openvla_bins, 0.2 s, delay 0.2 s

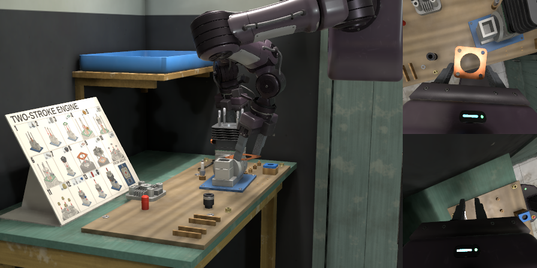R 122 -27 2110, 18 90 39, 78 11 -61, 22. L 125 53 1639, -26 89 38, 65 -13 75, 76. Base. Camera 475, 0 -98 -17

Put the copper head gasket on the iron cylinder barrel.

128 128 128 128 128 128 51 123 89 141 127 169 136 172 128 128 128
